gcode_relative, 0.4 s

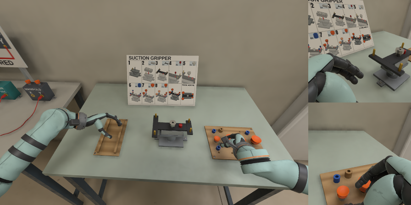R 444 -269 97, 44 36 -82, 67 -74 4, 18, tips 13 18 105, 13 61 105, 5 36 62. L 439 187 151, -26 -72 -65, -94 34 0, 55, tips 12 -6 105, 18 -73 106, 3 -73 106. Base. Camera 98 5 627, 73 4 -68, 6 -100 0

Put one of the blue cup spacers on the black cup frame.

T1 G91 G1 X-0.6 Y-15.5 Z-37.7 A3.2 B-0.5 C-6.3 S18.4
